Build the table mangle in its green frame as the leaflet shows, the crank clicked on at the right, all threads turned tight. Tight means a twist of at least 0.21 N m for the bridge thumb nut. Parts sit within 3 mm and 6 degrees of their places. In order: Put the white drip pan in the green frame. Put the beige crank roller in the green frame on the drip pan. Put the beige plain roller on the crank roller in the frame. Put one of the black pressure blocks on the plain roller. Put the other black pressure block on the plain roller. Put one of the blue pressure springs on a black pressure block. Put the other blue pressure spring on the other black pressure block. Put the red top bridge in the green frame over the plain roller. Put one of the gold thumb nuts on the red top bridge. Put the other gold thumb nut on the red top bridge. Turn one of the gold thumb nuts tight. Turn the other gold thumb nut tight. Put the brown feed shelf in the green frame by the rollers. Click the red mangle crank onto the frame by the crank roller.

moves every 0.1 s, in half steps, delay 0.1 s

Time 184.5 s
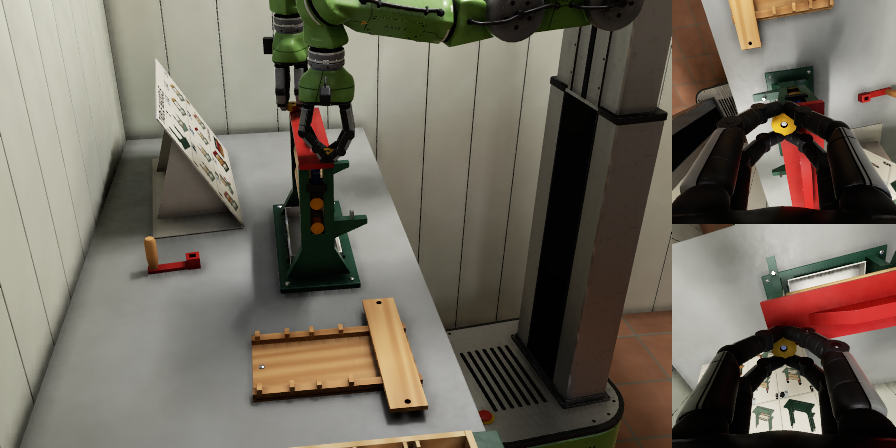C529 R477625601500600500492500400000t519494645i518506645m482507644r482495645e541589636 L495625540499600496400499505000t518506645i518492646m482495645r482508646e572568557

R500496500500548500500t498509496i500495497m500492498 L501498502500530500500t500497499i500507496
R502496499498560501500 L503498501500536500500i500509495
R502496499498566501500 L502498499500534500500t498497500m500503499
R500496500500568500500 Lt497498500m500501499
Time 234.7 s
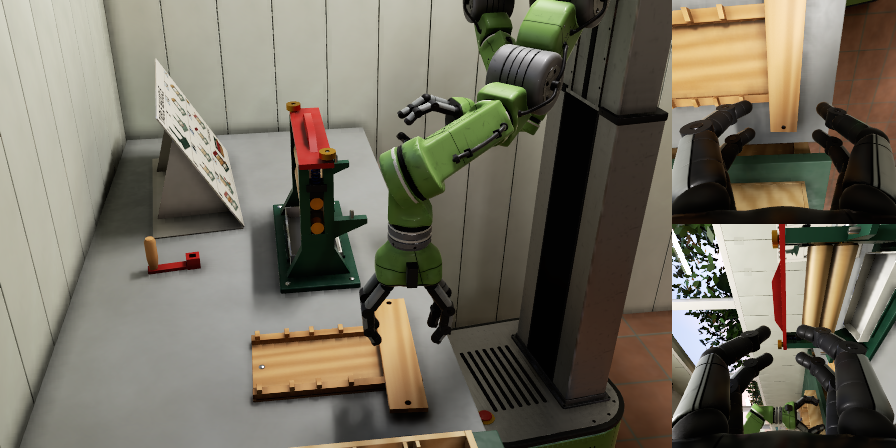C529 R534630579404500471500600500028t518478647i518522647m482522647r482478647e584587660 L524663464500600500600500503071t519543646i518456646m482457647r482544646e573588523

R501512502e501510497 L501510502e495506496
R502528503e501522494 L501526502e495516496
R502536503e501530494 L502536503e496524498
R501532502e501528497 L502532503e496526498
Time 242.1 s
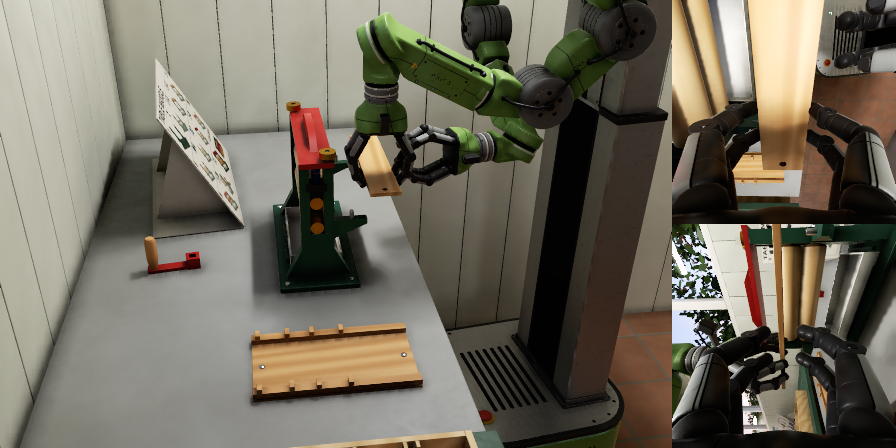C529 R533646579404500471500600500028t518478647i518522647m482522647r482478647e584602660 L519644556500600501599500511049t519532646i518467646m482467646r482532646e591609562

R463496491
R463496491
R468498492
R474500493
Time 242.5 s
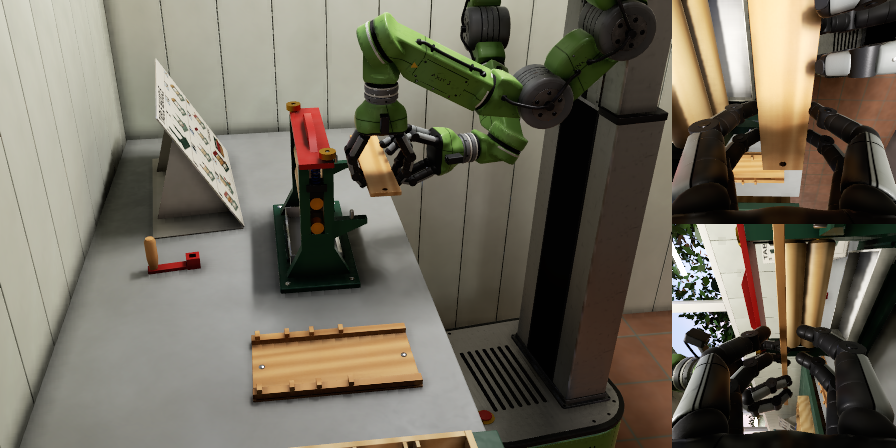C529 R523645577404499472499600499028t518478647i518522647m482522647r482478647e584603659 L519644556500600501599500511049t519532646i518467646m482467646r482532646e591609562

R479500494
hold
R500498500
hold
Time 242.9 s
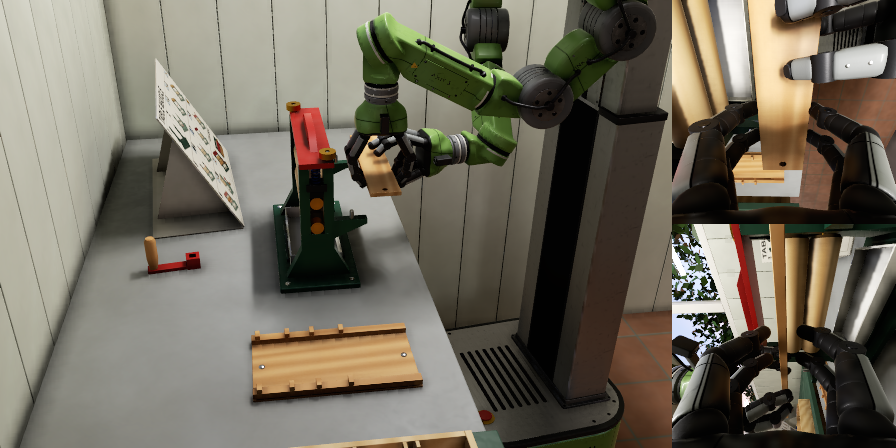C529 R519645576404499472499600499028t518478647i518522647m482522647r482478647e584603658 L519644556500600501599500511049t519532646i518467646m482467646r482532646e591609562

hold
Rt500503500i500496500m500496500r500503500
Rt500505500i500494500m500493500r500505500
Rt500505500r500505500
Rt500505500i500494500m500493500r500505500
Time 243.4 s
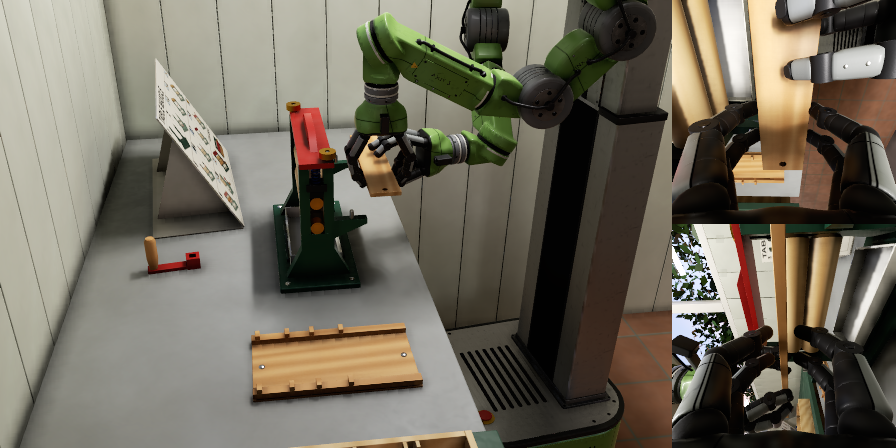C529 R519645576404499471500600499021t518482647i518518647m482518647r482481647e584603658 L519644556500600501599500511049t519532646i518467646m482467646r482532646e591609562

Rt500505500i500494500m500493499r500505500
Rt500505500i500494500m500493499r500505500
Rt500505500i500494500m500494500r500505500
Rt500505500i500494500m500497500r500505500
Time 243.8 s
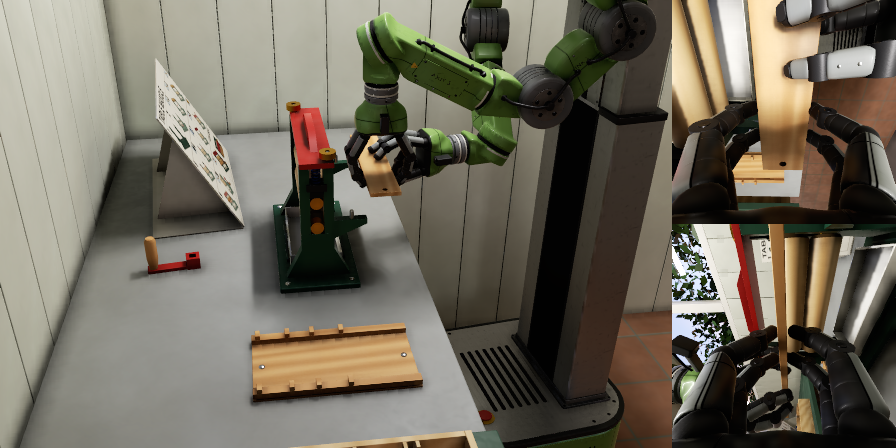C529 R519645576404499471500600499008t518488647i518512647m482511647r482487647e584603658 L519644556500600501599500511049t519532646i518467646m482467646r482532646e591609562

Rt500501500i500494500m500500499r500505500
Rt500505497i500492496m500491496r500507497
Rt500514493i500479489m500478489r500519490
Rt500523487i500469480m500467481r500530481
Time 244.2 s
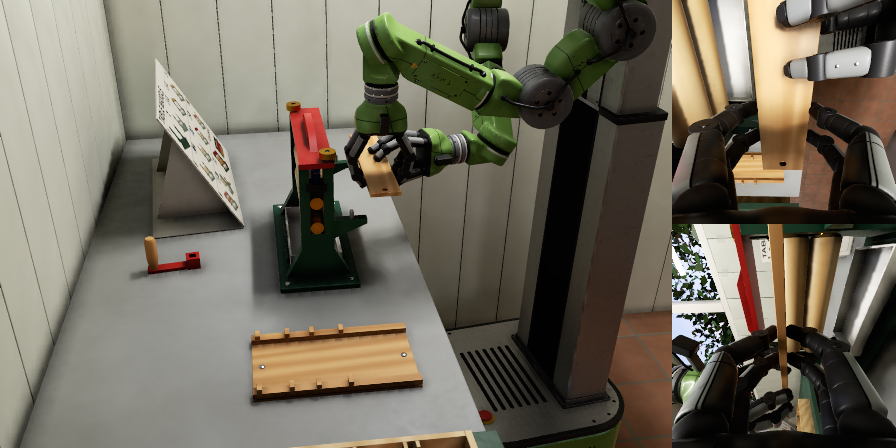C529 R519645576404499471500600499004t518489647i518509647m482509647r482489647e584603658 L519644556500600501599500511049t519532646i518467646m482467646r482532646e591609562

Rt500525486i500466478m500465478r500533479
Ri500467478
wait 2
Lt500484496i500524494m500523494r500477494
Lt500499500i500501500m500501500r500499500
Lt500501500i500499500m500499500r500501500
Lt500501500i500499500m500499500r500501500
L503500501t500501500i500499500m500499500r500501500
Lt500502500i500498500m500498500r500502500
Lt500508500i500492500m500492500r500508500
Lt500508500
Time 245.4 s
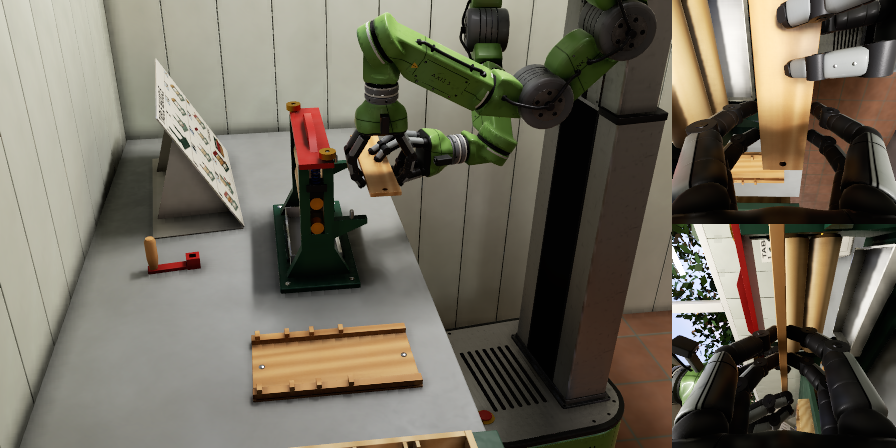C529 R519645576404500471500600500002t518490646i518508646m482508646r482491646e584603658 L519644556500600501599500511056t519535646i518464646m482464646r482536646e591609562

Li500495500
Lm500498500
hold
hold
L503474493498500497500
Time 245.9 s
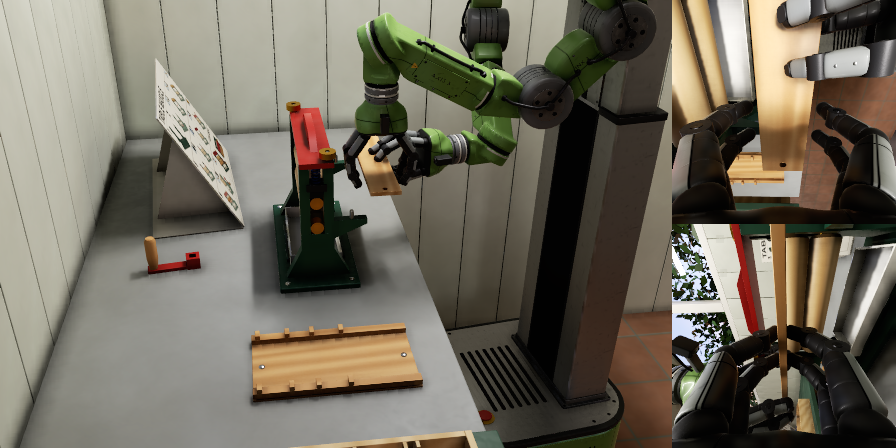C529 R519645576404499471500600499002t518490646i518508646m482508646r482490646e584603658 L519644556500600501599500511070t519543646i518457646m482457646r482543646e591609562

L506454479499500491500
L511458447501500483500
L517478417502500474500
L516490401502498477500
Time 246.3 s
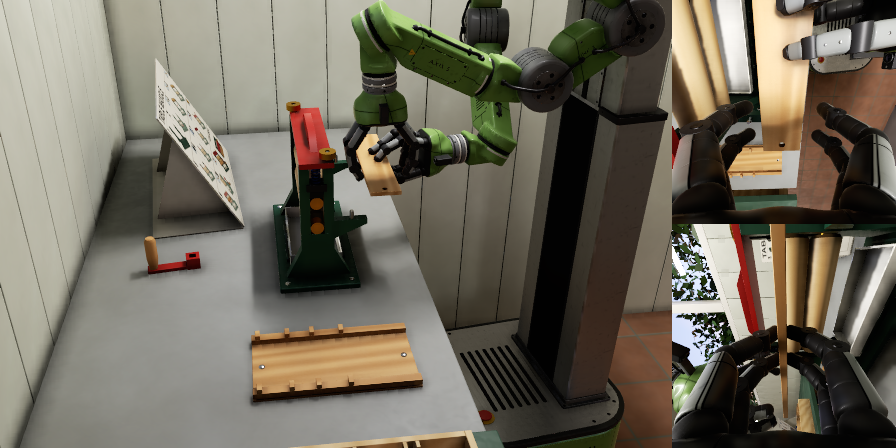C529 R519645576404499471500600499002t518490646i518508646m482508646r482490646e584603658 L521637548509600501599491511070t519543646i518457646m482457646r482543646e587594559

Re500502500 L513494396500498486500e470454469
L507498395498498494500
L505500396497494499500
Re500502500 L505502396496490505500e483496463
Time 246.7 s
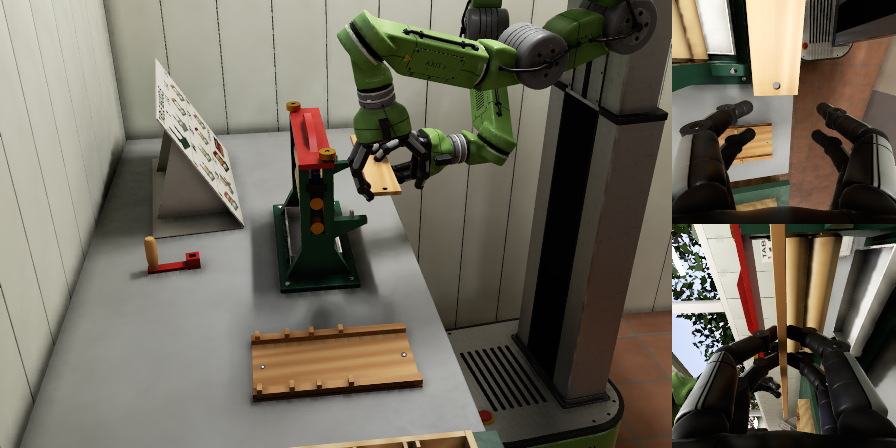C529 R519645576404499471500600499002t518490646i518508646m482508646r482490646e584603658 L523636528518598503598481512070t519543646i518457646m482457646r482543646e582588554

R499498503 L504502394497486509500e488494460
R488504503e499500496 L506504393496482512500e491502458
R476510507e497498492 L510504395494480513500e493512457
R468510507 L515504396493478512500e496510457
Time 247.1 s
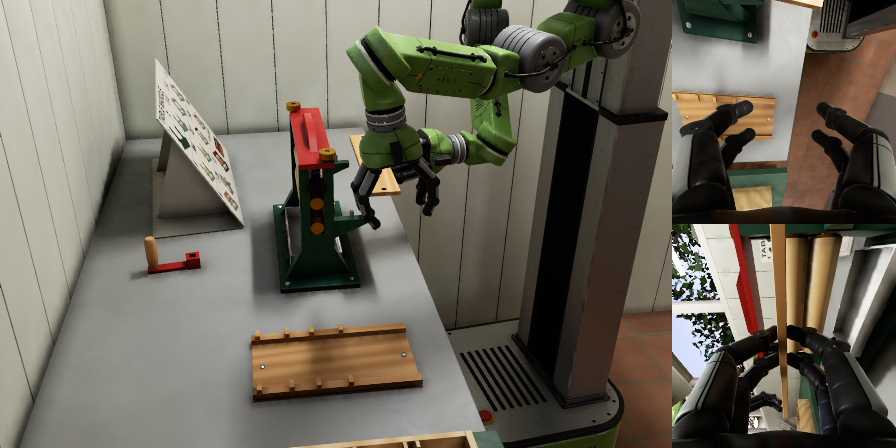C529 R518646576404499471500600499002t518490646i518508646m482508646r482490646e584604658 L524637505513599504597486522070t519543646i518457646m482457646r482543646e579587545

R467512508 L520504396495476511500
R468512507m500467479r500533479 L525504397495474511500
R470514505 L529504399492474510500
R472516504 L544504406494474509500
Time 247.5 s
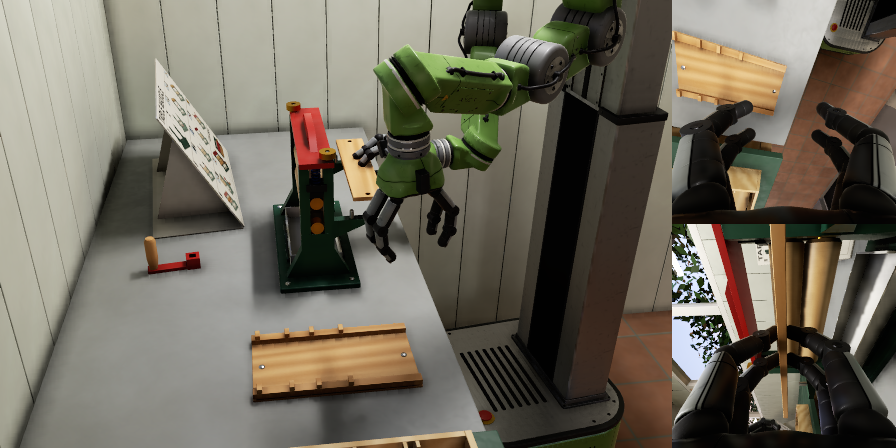C529 R510649577404499471500600500002t518491646i518508646m482508646r482491646e583605656 L529639480505600503591494541070t519543646i518457646m482457646r482543646e578589532

R475516502 L557502416496474508500
R482512502 L578502437496474505500
R488508501 L593502455497476502500
L602502469496478501500
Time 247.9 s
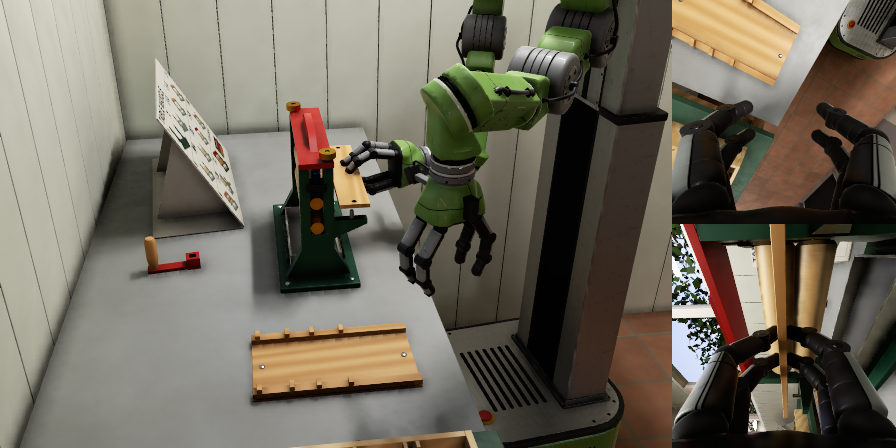C529 R505652577404499471499600500002t518491646i518508646m482508646r482491646e583606654 L540640465500600501583499555070t519543646i518457646m482457646r482543646e582590527

R501500504 L603500475497478499500e542506506
R501500504502500499500 L604502479500478500500e540502502
L601502479500480500500e536502500
L584502483499484498500e528504498
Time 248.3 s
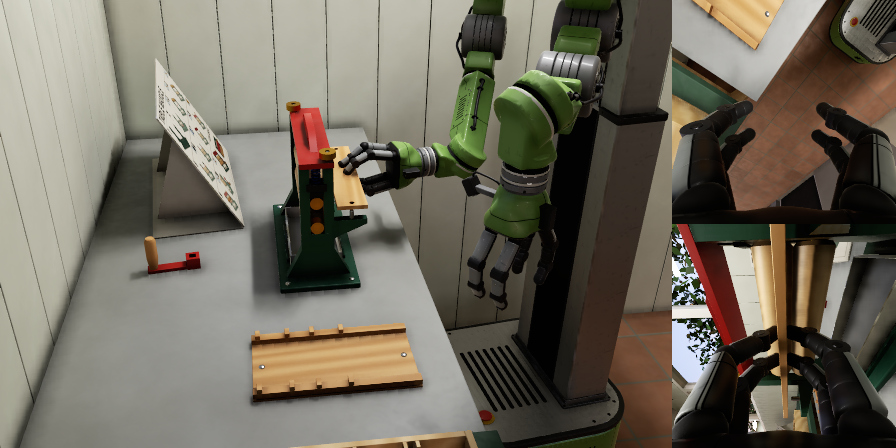C529 R504652577404500471500600500002t518491646i518508646m482508646r482491646e582606654 L562640459499600500573501568070t519543646i518457646m482457646r482543646e592592528

L563500487499488498500e521500498
L536500496
hold
hold
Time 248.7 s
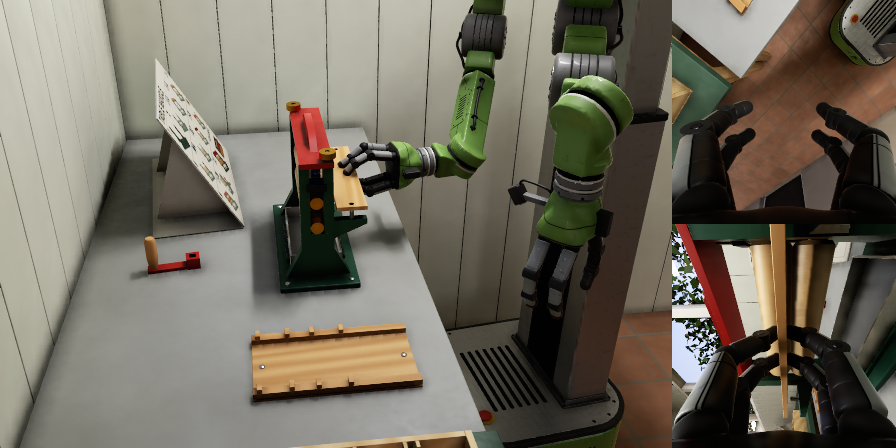C529 R504653577404500471500600500002t518491646i518508646m482508646r482491646e582606653 L575641455499600500567501575070t519543646i518457646m482457646r482543646e597592529

hold
hold
hold
R502502503 L501498502500498500500
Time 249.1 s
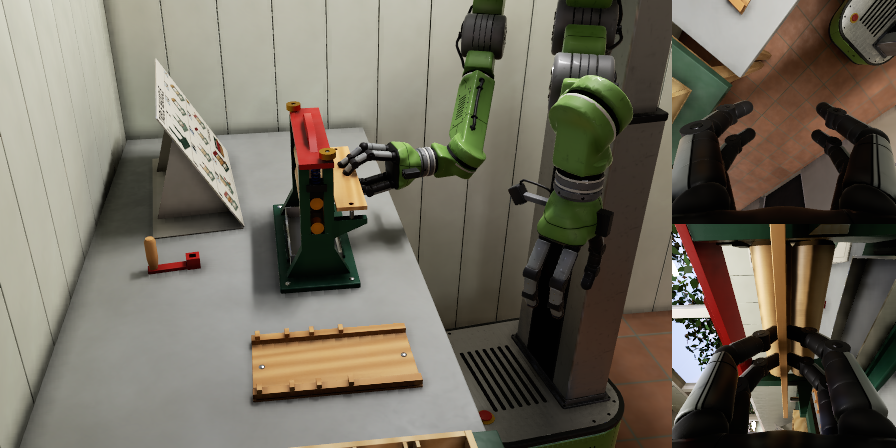C529 R504653577404500471500600500002t518491646i518508646m482508646r482491646e582606653 L575641455500600500567500575070t519543646i518457646m482457646r482543646e597592529

R502506503497500499500
R502506503
R501506502
R502506503
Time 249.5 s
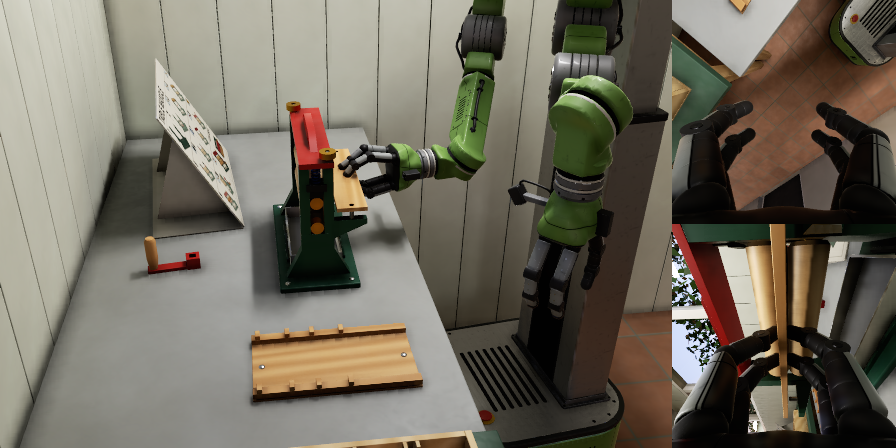C529 R504654577404500471500600499002t518491646i518508646m482508646r482491646e582606653 L575641455500600500566500575070t519543646i518457646m482457646r482543646e597592528

R502506503
R501508502
R501508502
R499508503
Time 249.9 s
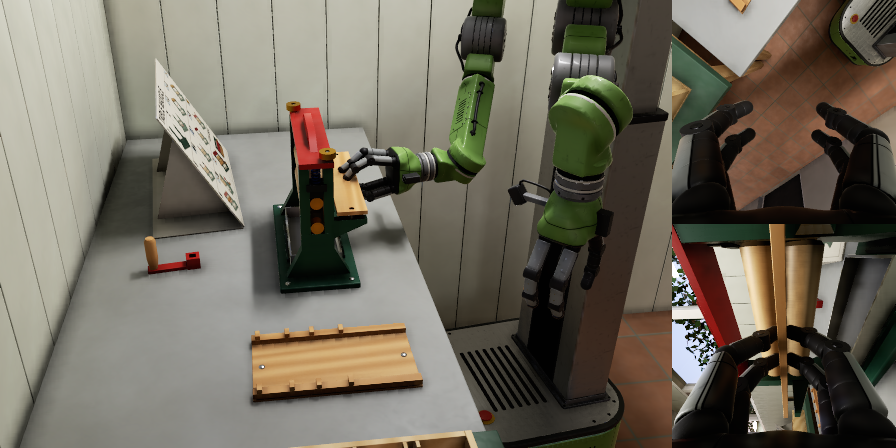C529 R504656577404500471500600499002t518490646i518508646m482508646r482491646e582607652 L575641455500600500566500575070t519543646i518457646m482457646r482543646e597592528

R501508502
R501508502
R502508503
hold
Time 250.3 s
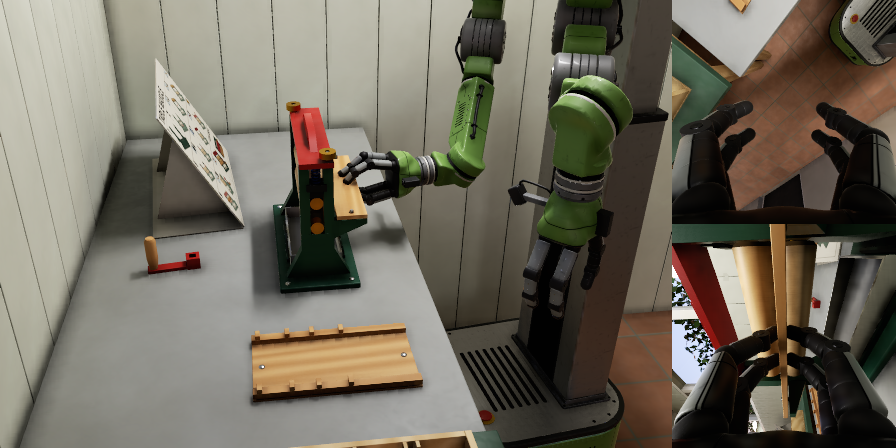C529 R504658577404500471500600499002t518490646i518508646m482508646r482491646e581608651 L575641455500600500566500575070t519543646i518457646m482457646r482543646e597592528

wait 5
R501500504t500523487m500467480
hold
hold
hold
Rt500512494i500482491m500482492r500518491
Rt500501500i500499500m500499500r500501500
R501500502t500499500i500501500m500501500r500499500
Rt500499500i500501500m500501500r500499500
Rt500499499i500502499m500502499r500499499
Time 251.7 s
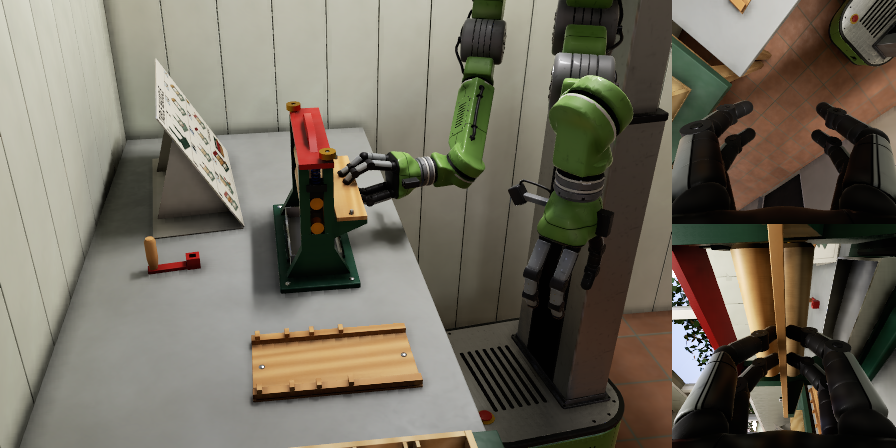C529 R504658577404500471500600499006t518488647i518510647m482510647r482488647e581608651 L575641455500600500566500575070t519543646i518457646m482457646r482543646e597592528

Rt500498499i500502499m500502499r500498499
Rt500491500i500510500m500510500r500492500
Rt500486500i500514500m500514500r500487500
Rt500490500r500490500
Rt500496500m500507500r500494500
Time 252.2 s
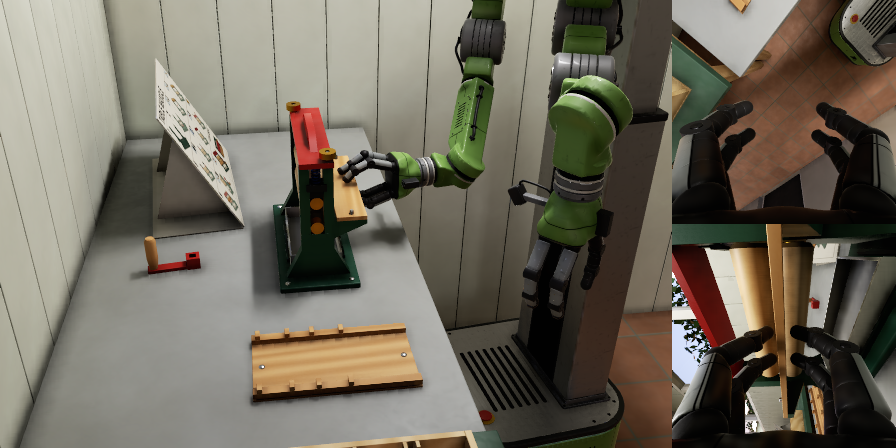C529 R504658577404500471500600499023t518479646i518518646m482518646r482481646e581608651 L575641455500600500566500575070t519543646i518457646m482457646r482543646e597592528

hold
hold
hold
hold
R525498510
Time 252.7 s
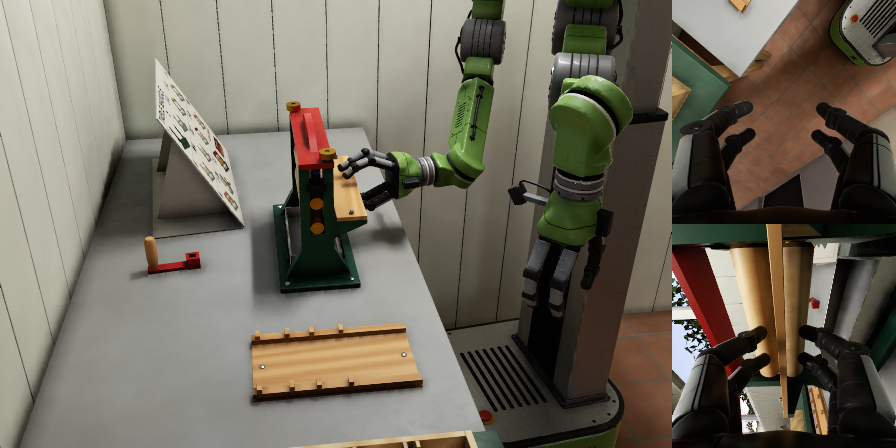C529 R504658577404500471500600499034t518475646i518524646m482524646r482475646e581608651 L575641455500600500566500575070t519543646i518457646m482457646r482543646e597592528

R554498517
R579494525499502496500
R583486527498504489500
R550466517496512472500
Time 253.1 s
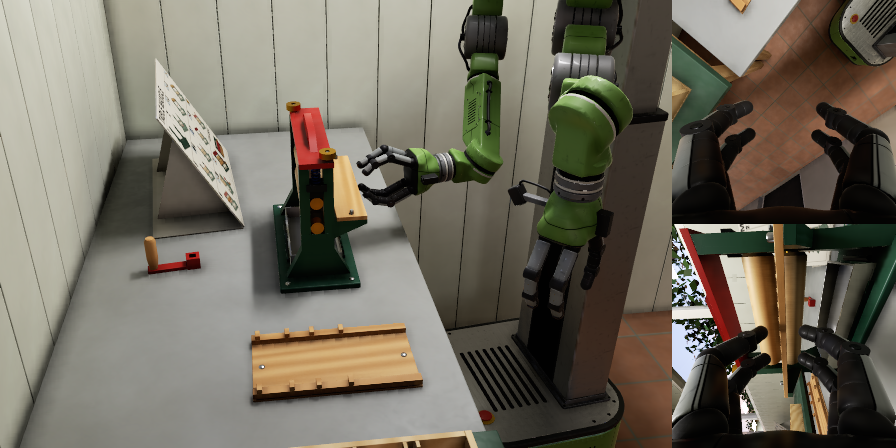C529 R516658581404503472503600499034t518475646i518524646m482525646r482475646e584607656 L575641455500600500566500575070t519543646i518457646m482457646r482543646e597592528

R509446506495520456500
R489436498494524447500
R483436497492524445500
R481434496491524443500e501472497
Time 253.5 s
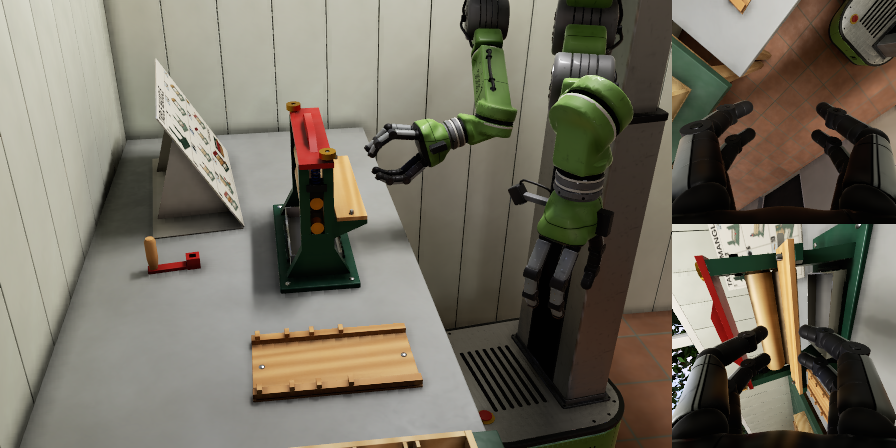C529 R518646582408538486539592491034t518475646i518524646m482525646r482475646e584595662 L575641455500600500566500575070t519543646i518457646m482457646r482543646e597592528

R482434498491524443500e497492485
R482434498492524445500
R478434500492524445500
R473436499494524444500
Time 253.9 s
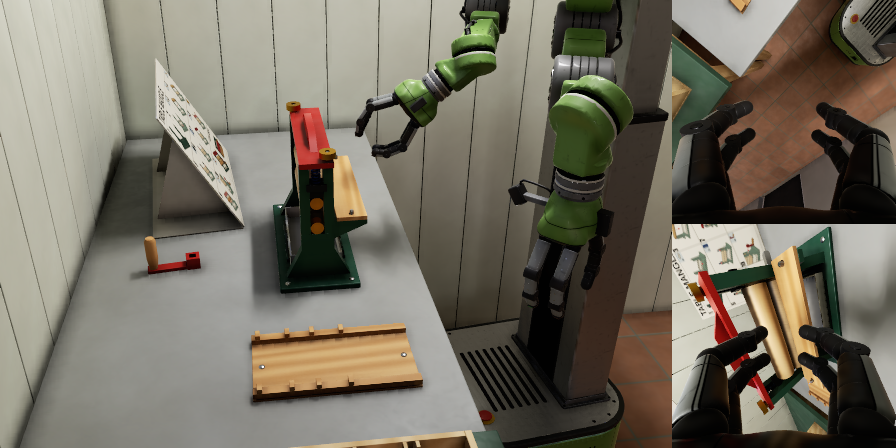C529 R515635582426567496567572479034t518475646i518524646m482525646r482475646e584593659 L575641455500600500566500575070t519543646i518457646m482457646r482543646e597593528

R467436498494524444500
R462436497491522443500
R456436495491522443500
R447444496492522445500
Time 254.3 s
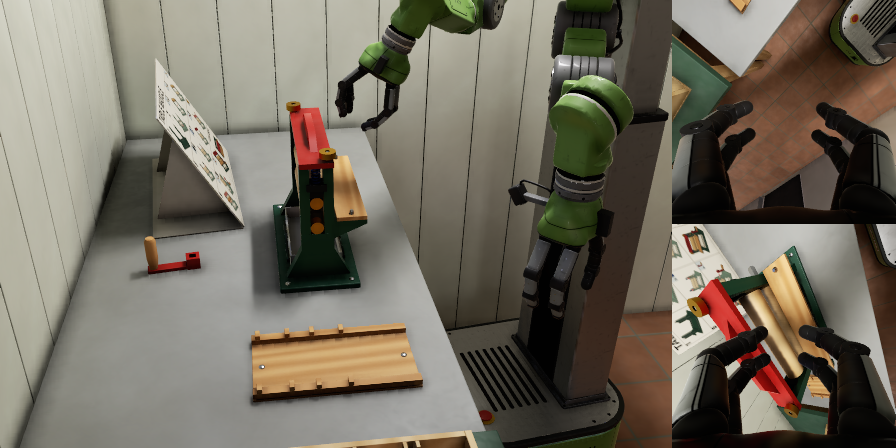C529 R509623581460592501585538463034t518475646i518524646m482525646r482475646e576586645 L575641455500600500566500575070t519543646i518457646m482457646r482543646e597593528

R440452496494522447500
R438470498495520456500
R444484499495514467500
R467494500496508483500
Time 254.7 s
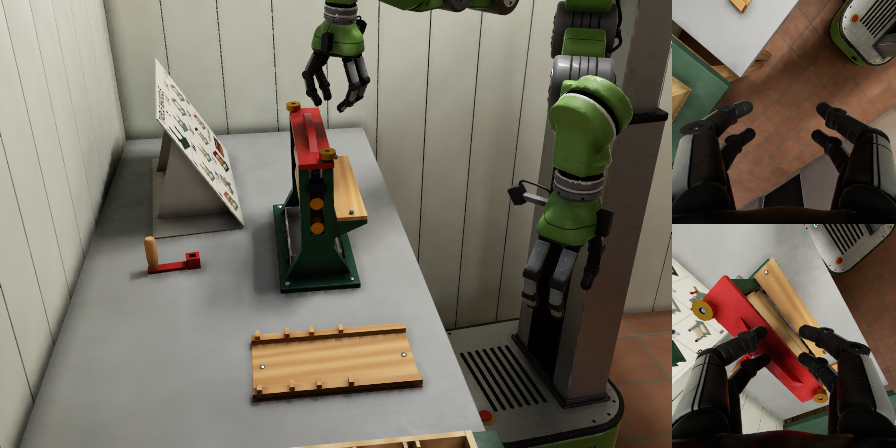C529 R497615579495600501586505449034t518475646i518524646m482525646r482475646e556573632 L575641455500600500566500575070t519543646i518457646m482457646r482543646e597593528

hold
hold
hold
hold
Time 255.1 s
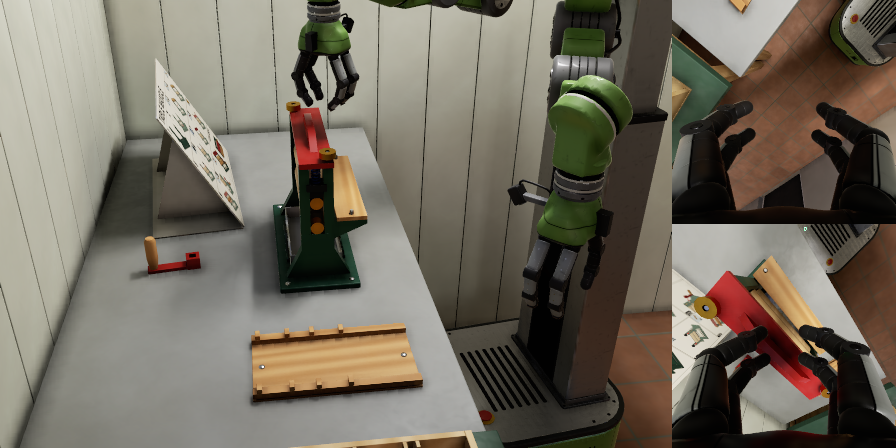C529 R494615579500600500585500447034t518475646i518524646m482525646r482475646e550571629 L575641455500600500566500575070t519543646i518457646m482457646r482543646e597593529

hold
R498500501
R498500501
hold
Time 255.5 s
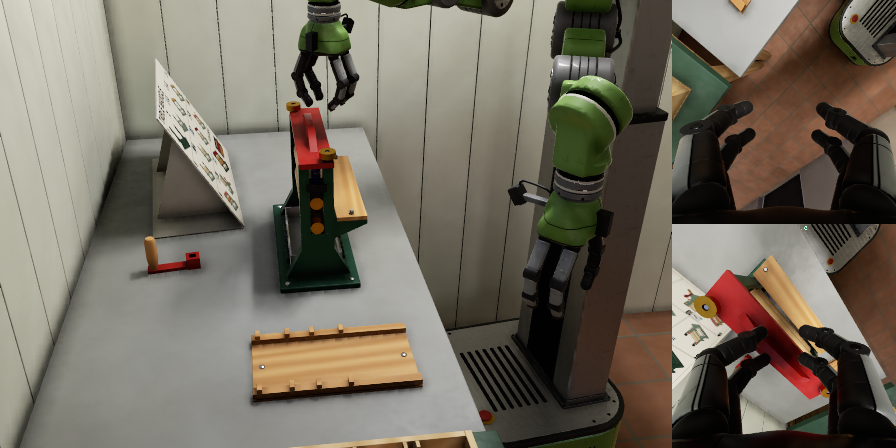C529 R494615579500600500585500448034t518475646i518524646m482525646r482475646e550571629 L575641455500600500566500575070t519543646i518457646m482457646r482543646e597593528

hold
hold
R502494503e495508496 L502494503e498486501
R502482503e495496496 L501480502e498474501
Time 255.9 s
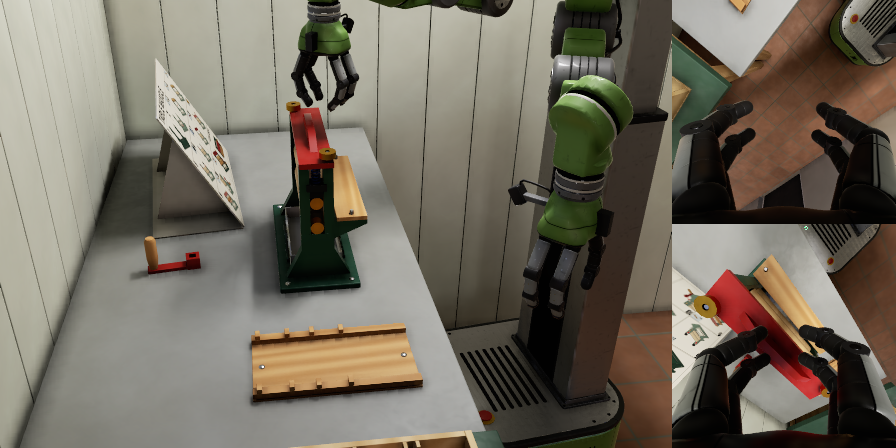C529 R494615579499600500585501448034t518475646i518524646m482525646r482475646e550571629 L575641455500600500566500575070t519543646i518457646m482457646r482543646e597593528

R502464503e495474496 L501462502e498468497
R502456503e496462498 L502456503e498466497
R502460503e496464498 L502460503e498464497
R502464503e496466498 L502464503e498464497
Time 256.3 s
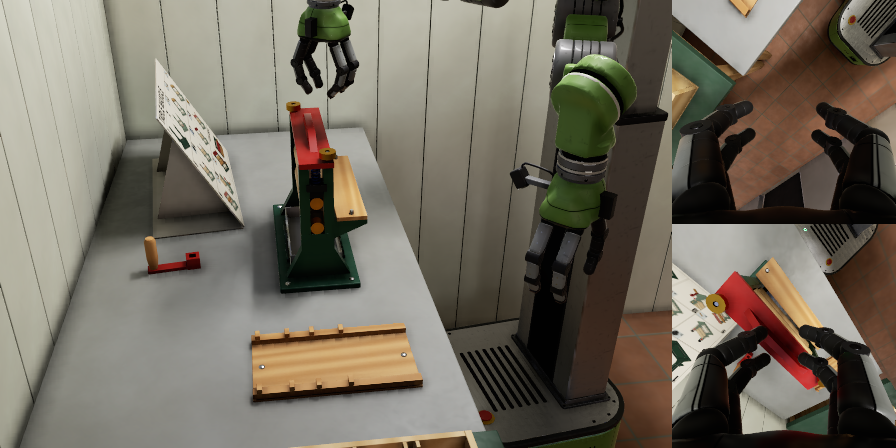C529 R494608579500600500585500448034t518475646i518524646m482525646r482475646e550567629 L575633455500600500566500575070t519543646i518457646m482457646r482543646e597587529

R501466502e496466498 L501464502e498466497
R501468502e496466498 L501466502e499468498
R502480503e500474500 L501478502e498472501
R502492503e500488500 Le498484501
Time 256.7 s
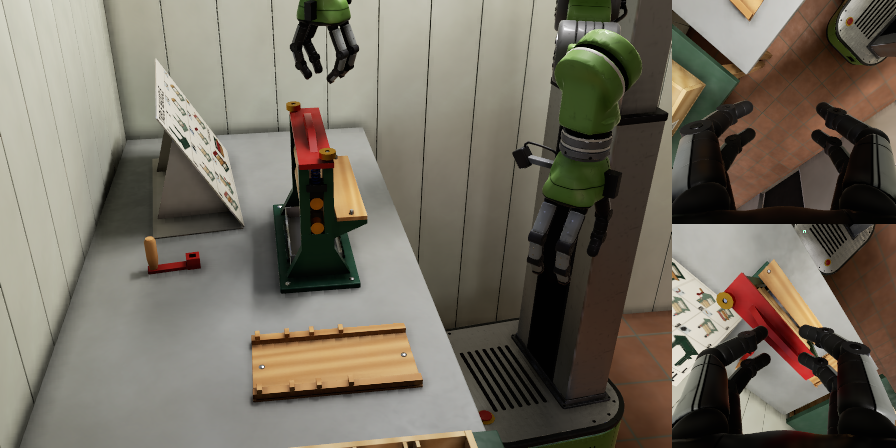C529 R494601579499600500585501448034t518475646i518524646m482525646r482475646e550560629 L575626455500600500566500575070t519543646i518457646m482457646r482543646e597579528

Re497498499 L502498503
hold
hold
hold
B502500500
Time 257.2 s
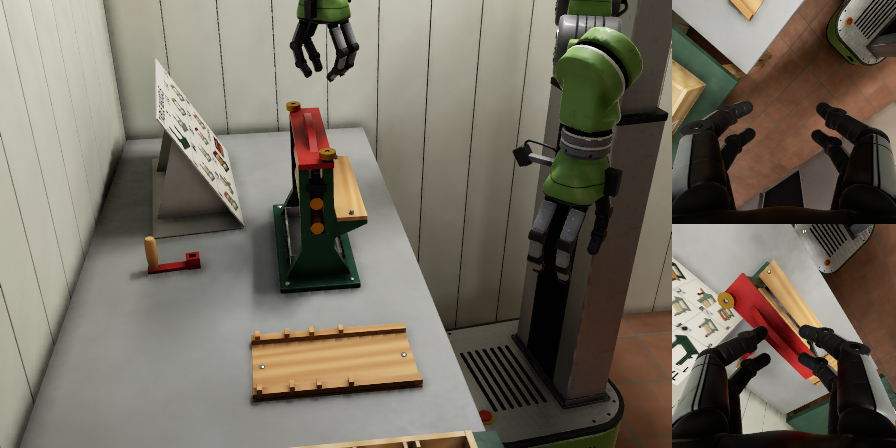C529 R494601579499600500585501447034t518475646i518524646m482525646r482475646e550558629 L575626455500600500566500575070t519543646i518457646m482457646r482543646e597577529

B509501500
B518503500
B527505501
B534506501
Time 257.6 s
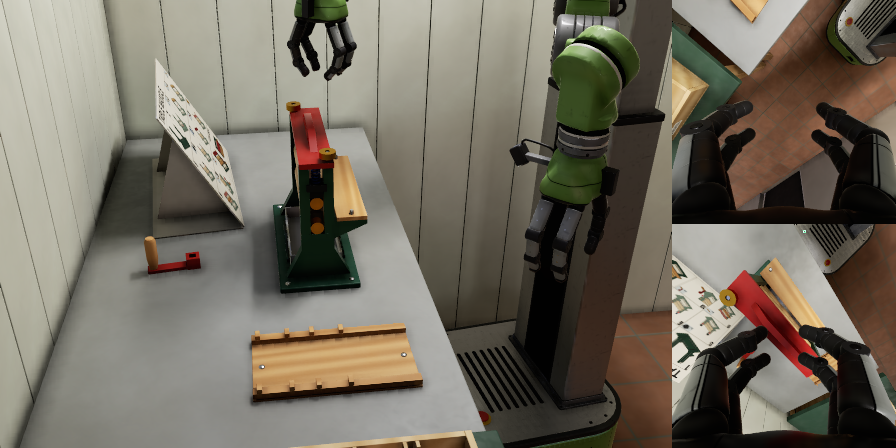C529 R492600578499600500585501448034t518475646i518524646m482525646r482475646e546558628 L573626455499600500566501575070t519543646i518457646m482457646r482543646e593577527

B541506501
B547507500
B551508501
B553509501
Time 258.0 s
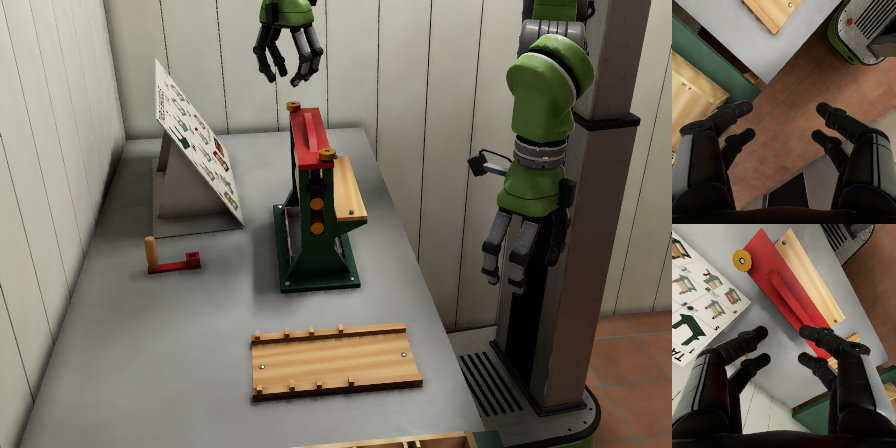C529 R475600571499600500585501448034t518475646i518524646m482525646r482475646e530558621 L557626447500600500566500575070t519543646i518457646m482457646r482543646e578577521

B555509501
B555509501
B553508501
B549508501
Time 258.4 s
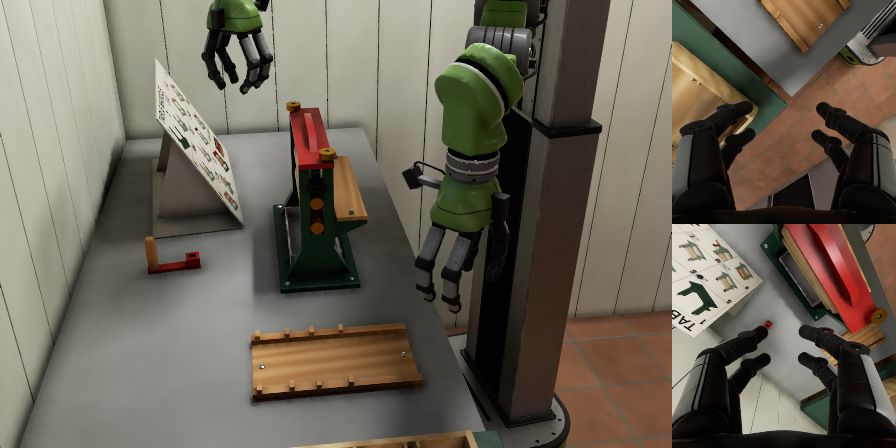C529 R453601561499600500585501448034t518475646i518524646m482525646r482475646e509558612 L535626438500600500566500576070t519543646i518457646m482457646r482543646e556577512

B545507501
B539506501
B532505500
B523504500
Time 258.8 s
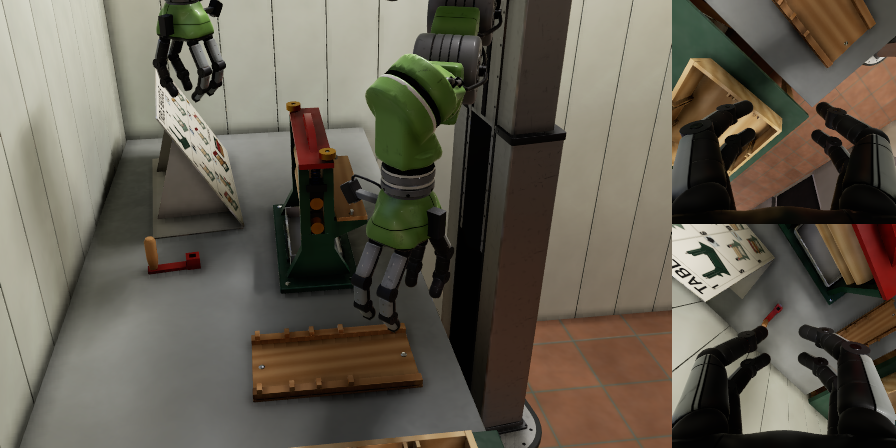C529 R435601553500600500586500448034t518475646i518524646m482525646r482475646e491558604 L517627430500600500565500576070t519543646i518457646m482457646r482543646e539577504

B515503500
hold
hold
hold
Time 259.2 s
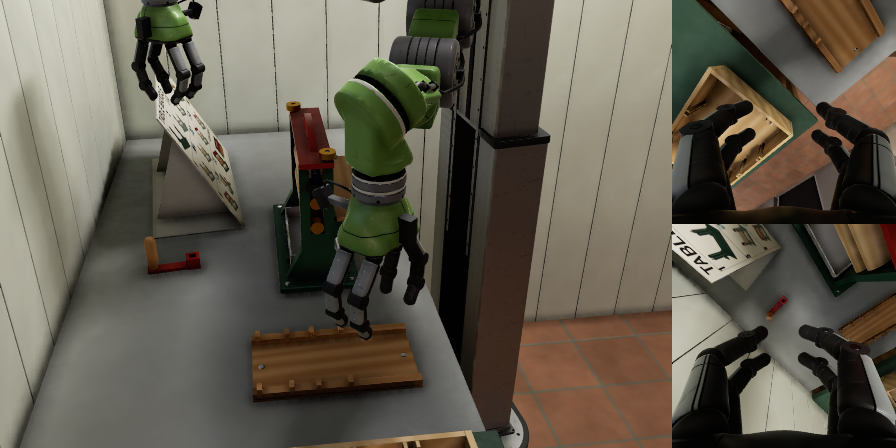C529 R428601550500600500586500448034t518475646i518524646m482525646r482475646e484558601 L511626427500600500565500576070t519543646i518457646m482457646r482543646e532577501

hold
hold
hold
hold
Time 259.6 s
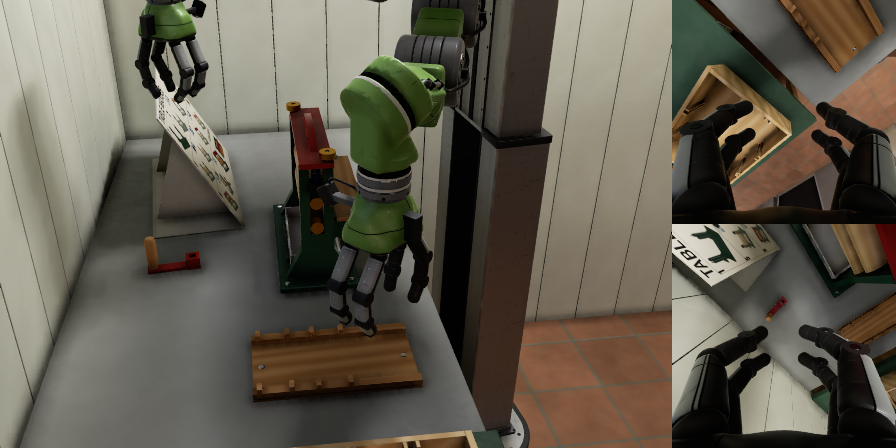C529 R430600551499600500586501448034t518475646i518524646m482525646r482475646e484558601 L512626428500600500565500576070t519543646i518457646m482457646r482543646e532577501

hold
hold
hold
hold
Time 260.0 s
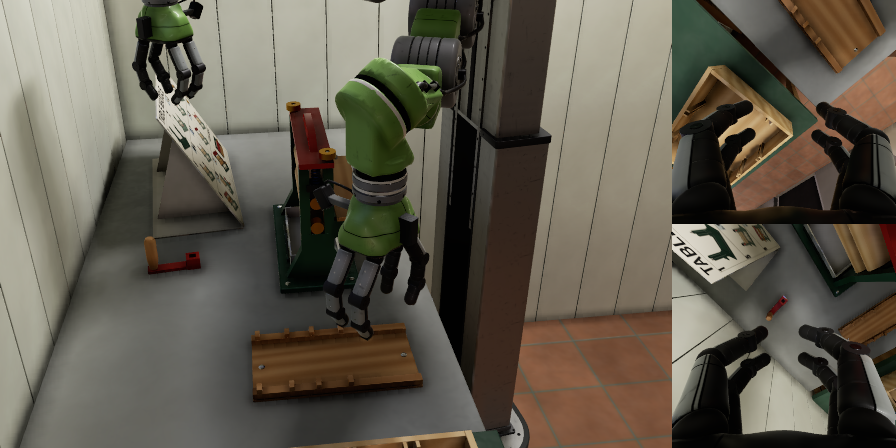C529 R429601550500600500586501448034t518475646i518524646m482525646r482475646e484558601 L511626428500600500565500576070t519543646i518457646m482457646r482543646e532577501

R499524503
R494552502
R495580503
R498598504
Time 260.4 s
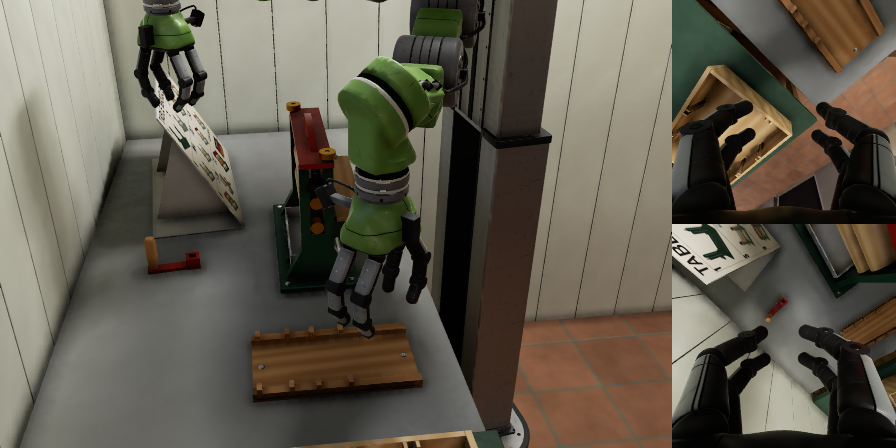C529 R428606551500600500586501448034t518475646i518524646m482525646r482475646e484562601 L511626428500600500565500576070t519543646i518457646m482457646r482543646e532577501

R502610506
R502610506
R502612506
R501612504
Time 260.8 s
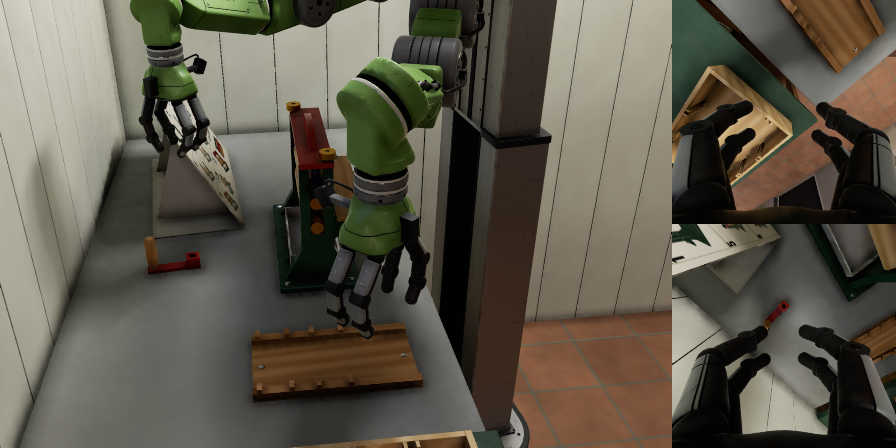C529 R428628551500600501586500448034t518475646i518524646m482525646r482475646e485574602 L511626428500600500565500576070t519543646i518457646m482457646r482543646e532577501

R501612504e502538503
R501610504
R502610506498502501500
R501604504
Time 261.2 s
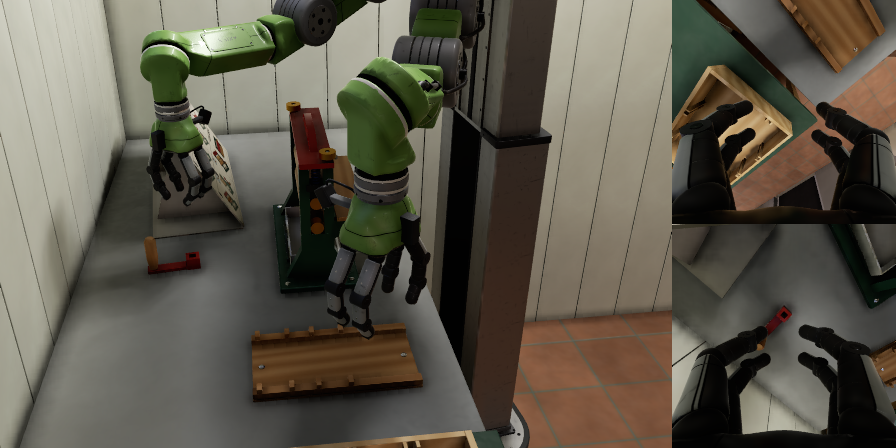C529 R428653551500600501586500448034t518475646i518524646m482525646r482475646e485583602 L511626428500600500565500576070t519543646i518457646m482457646r482543646e532578501

R501586504
R501560504497500502500
R501532504
hold
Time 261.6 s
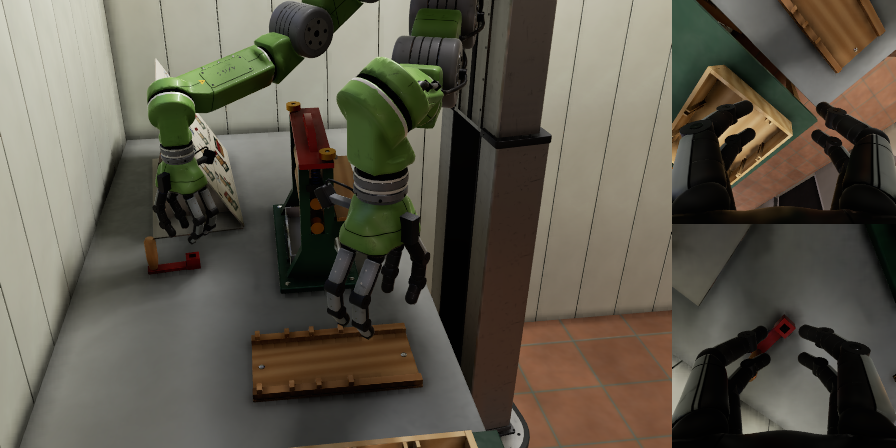C529 R428671552501600501585500448034t518475646i518524646m482525646r482475646e483587601 L511626428500600500565500576070t519543646i518457646m482457646r482543646e532578501

hold
hold
hold
hold
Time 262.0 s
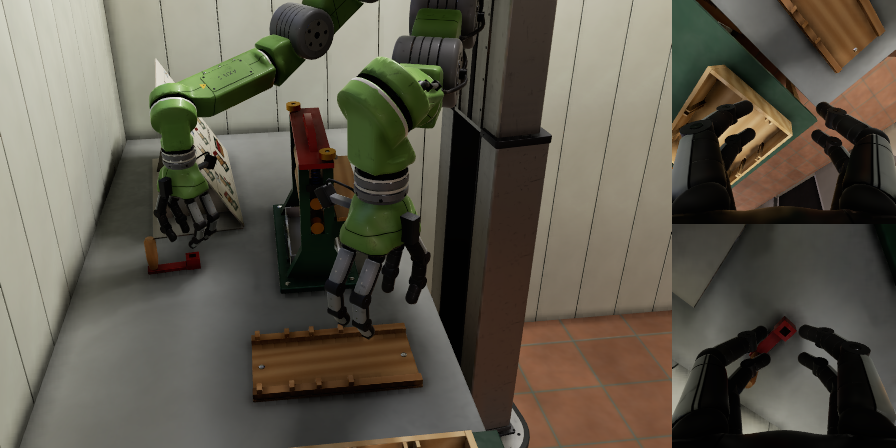C529 R428672552500600500585500448034t518475646i518524646m482525646r482475646e483588601 L511626428500600500565500576070t519543646i518457646m482457646r482543646e532578501

hold
R501496502
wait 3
R502520503
R504540502
